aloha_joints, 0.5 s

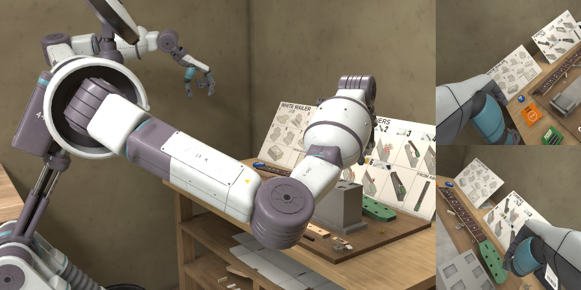R joints 81 43 -35 100 64 -78 0, 813 -220 215, 7 3 -100, 81 59 8, 0, tips 21 50 153, 24 69 155, 9 54 87. L joints 63 109 -26 121 93 -57 26, 561 515 353, 0 0 -100, -100 0 0, 42, tips 21 -15 153, 21 -100 155, 9 -54 93. Torso joints 422. Base. Camera -19 -1274 566, 33 92 -23, 94 -35 -4
[1.105, 1.899, -0.447, 2.117, 1.624, -0.989, 0.459, 0.35, 0.021, -0.015, 0.153, 0.021, -0.100, 0.155, 0.009, -0.054, 0.093, 1.418, 0.750, -0.607, 1.739, 1.115, -1.357, 0.008, 0.00, 0.021, 0.050, 0.153, 0.024, 0.069, 0.155, 0.009, 0.054, 0.087, 0.422, 0.000, 0.000, 0.000]

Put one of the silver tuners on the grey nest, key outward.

[1.107, 1.901, -0.449, 2.117, 1.625, -0.988, 0.458, 0.35, 0.021, -0.015, 0.154, 0.021, -0.101, 0.155, 0.009, -0.055, 0.093, 1.446, 0.704, -0.620, 1.471, 1.187, -1.276, -0.342, 0.04, 0.021, 0.039, 0.153, 0.024, 0.076, 0.155, 0.009, 0.054, 0.092, 0.422, 0.000, 0.000, 0.000]
